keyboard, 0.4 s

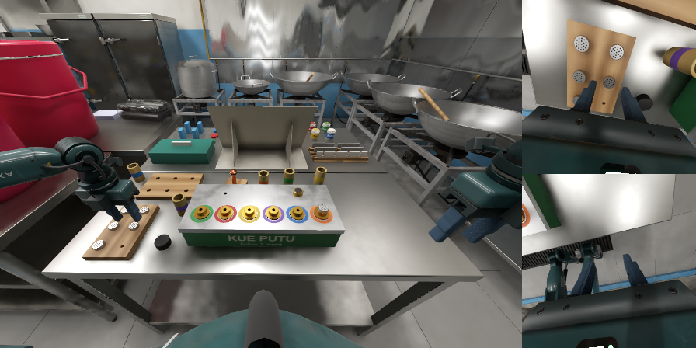R 344 273 176, 0 100 -1, 100 0 -1, 50. L -379 399 314, -1 100 1, 100 1 -1, 45. Base. Head 1 38. Camera 468, 0 62 79, 100 0 0

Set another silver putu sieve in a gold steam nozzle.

L> f14 s1
